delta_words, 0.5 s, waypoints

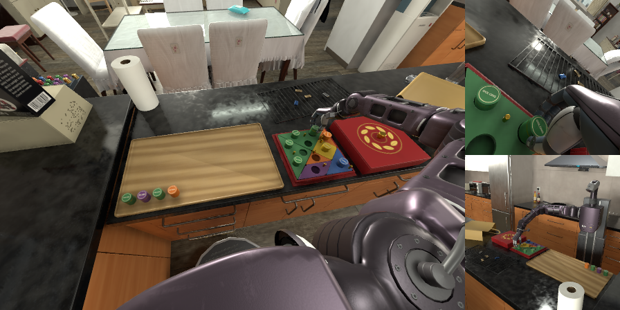R 350 488 473, -4 99 -11, -18 10 98, 25, tips 12 18 104, 20 56 105, 5 56 106, -9 35 47, -18 35 43. Base. Head -19 56. Camera 546, 0 83 56, 100 0 0

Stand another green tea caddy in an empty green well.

R left 1 down 9 near 2 tipaway 5 tipright 3 close 14t500513497i499493498m500494498r501499501l501500500 B500500500 E501500
